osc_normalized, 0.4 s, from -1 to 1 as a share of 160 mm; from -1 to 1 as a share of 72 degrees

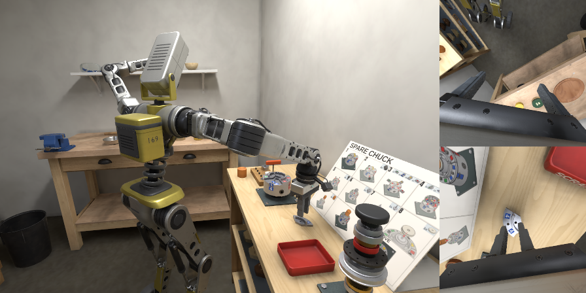R 188 -575 48, 0 0 -100, -98 20 0, 23. L 331 316 410, 0 0 -100, 0 100 0, 110. Base. Camera -552 -799 509, 74 60 -28, 62 -78 -3

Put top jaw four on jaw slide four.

[0.004, 0.004, -0.039, 0.000, 0.000, -0.006, 0.58, 0.000, 0.000, 0.000, 0.000, 0.000, 0.000, -1.00, 0.000, 0.000, 0.000]
